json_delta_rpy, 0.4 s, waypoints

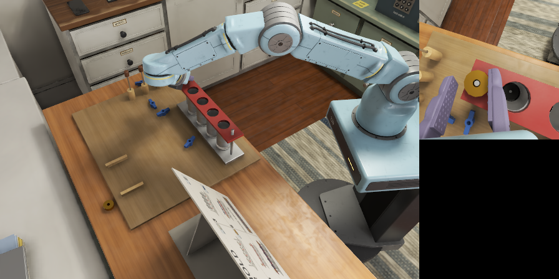R 655 -163 1006, -40 -62 -68, -85 53 1, 38. Camera 640 693 1703, -4 -64 -76, -100 7 -2

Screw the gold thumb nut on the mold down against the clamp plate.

{"arm": {"position": {"x": -0.2, "y": -3.6, "z": 24.0}, "rotation": {"roll": 7.5, "pitch": -2.2, "yaw": 12.0}}}
